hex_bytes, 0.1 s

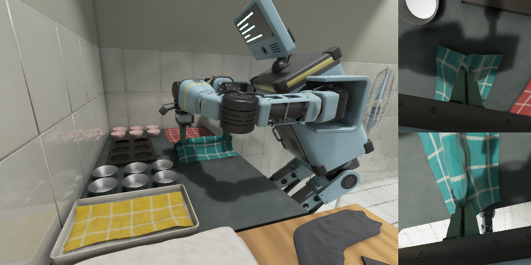R 129 277 809, -1 100 0, -28 -1 96, 3. L -62 278 758, 0 100 0, -27 0 96, 2. Base. Camera 357, 1 30 95, 100 -3 0

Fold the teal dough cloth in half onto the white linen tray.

8027C578B800800800F357FF7C1791800800800FE6800800800
